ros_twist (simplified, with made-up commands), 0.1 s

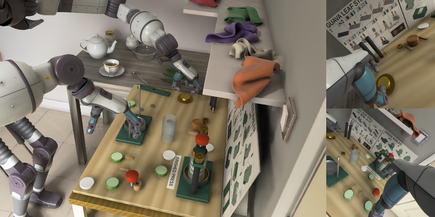R 639 -236 228, 0 0 -100, 96 28 0, 119, tips 21 -14 152, 30 130 154, 6 130 154. L 788 331 57, 2 0 -100, -100 6 -2, 30, tips 24 -24 134, 24 -93 136, 8 -54 93. Base. Camera 936 -907 841, -16 80 -58, 97 24 6

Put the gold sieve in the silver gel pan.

right_twist: {linear: {x: 0.000, y: 0.000, z: 0.000}, angular: {x: 0.00, y: 0.00, z: 0.00}}
right_gripper: {position: 0.119}
right_thumb: {thumb_x: 0.000, thumb_y: 0.000, thumb_z: 0.000}
right_index: {index_x: 0.000, index_y: 0.000, index_z: 0.000}
right_middle: {middle_x: 0.000, middle_y: 0.000, middle_z: 0.000}
left_twist: {linear: {x: 0.000, y: 0.004, z: -0.037}, angular: {x: 0.00, y: 0.00, z: 0.00}}
left_gripper: {position: 0.030}
left_thumb: {thumb_x: 0.000, thumb_y: 0.000, thumb_z: 0.000}
left_index: {index_x: 0.000, index_y: 0.000, index_z: 0.000}
left_middle: {middle_x: 0.000, middle_y: 0.000, middle_z: 0.000}
cmd_vel: {linear: {x: 0.000, y: 0.000}, angular: {z: 0.00}}
